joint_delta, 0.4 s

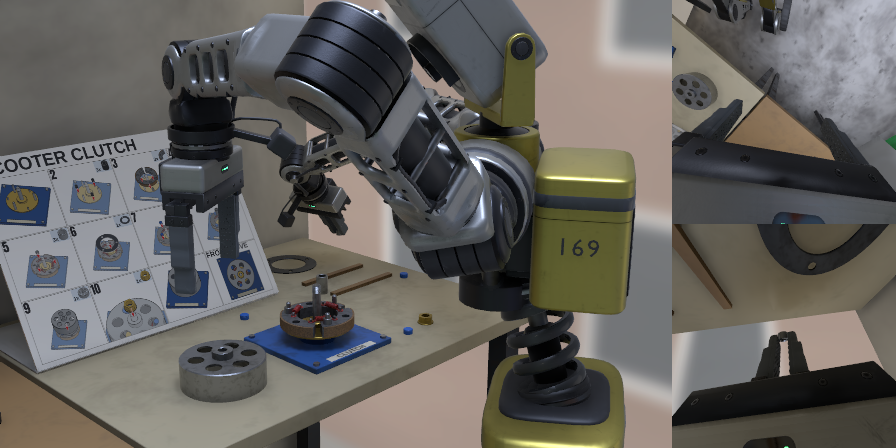R joints 92 59 -123 53 -110 77 -67, 427 -665 69, -22 -60 -77, 94 -35 0, 12. L joints -13 129 34 123 -50 82 -133, 319 248 296, 0 0 -100, 0 100 0, 110. Torso joints 432. Base. Camera -76 1138 618, 26 -92 -28, -96 -27 -1

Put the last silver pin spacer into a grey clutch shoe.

R492479520472554612619488 B500500500
